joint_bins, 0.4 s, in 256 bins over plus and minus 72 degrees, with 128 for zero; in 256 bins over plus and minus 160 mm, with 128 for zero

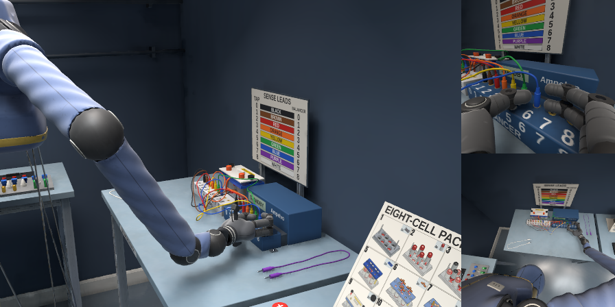R joints 45 67 -104 81 52 18 170, 780 -521 76, 85 52 -5, 52 -86 0, 21, tips 0 -23 159, 15 20 160, -15 21 160. Torso joints 930. Base. Camera 89 -1854 690, 39 89 -25, 91 -41 -2

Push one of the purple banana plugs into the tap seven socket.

128 128 128 128 128 128 128 38 128 129 128 128 127 128 128 126 128 128 128 128 128
